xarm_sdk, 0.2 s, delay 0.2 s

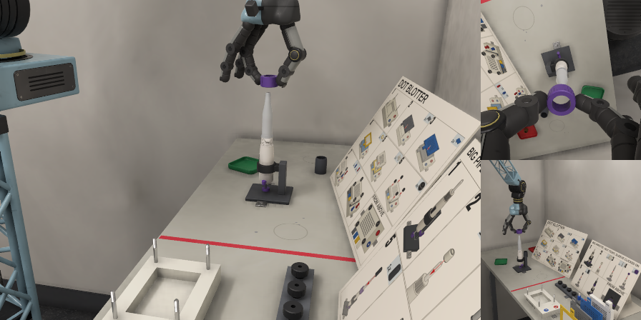R 367 -481 1099, 0 0 -100, 5 100 0, 32, tips 0 -28 175, 30 94 176, 0 27 177, -30 95 176. Base. Camera -500 -879 1250, 83 45 -34, 48 -88 0
arm.set_servo_cartesian([366.8, -481.1, 1098.8, 179.9, -0.2, 177.1])
arm.set_gripper_position(179)
arm.move_thumb(0.0, -28.4, 175.0)
arm.move_index(30.3, 94.3, 175.9)
arm.move_middle(0.0, 26.9, 177.3)
arm.move_ring(-30.3, 94.7, 175.7)
base.move(0.0, 0.0, 0.0)

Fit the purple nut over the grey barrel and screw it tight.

arm.set_servo_cartesian([364.1, -480.6, 1090.5, 179.8, -0.1, 181.5])
arm.set_gripper_position(98)
arm.move_thumb(0.0, -11.0, 168.6)
arm.move_index(30.3, 94.4, 175.8)
arm.move_middle(0.0, -1.5, 166.3)
arm.move_ring(-30.3, 94.3, 175.9)
